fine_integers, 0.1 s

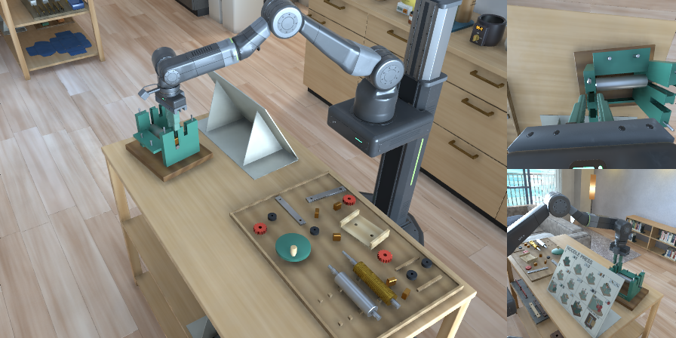R 740 -227 170, -1 0 -100, 17 -99 0, 21. Base. Camera 1235 1060 1073, -41 -66 -63, -85 53 0
74048,-22669,17011,-31270,-2618,91,2099,0,0,0

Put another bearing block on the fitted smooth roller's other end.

73862,-22037,18438,-31296,-2139,109,2099,-2,-10,0
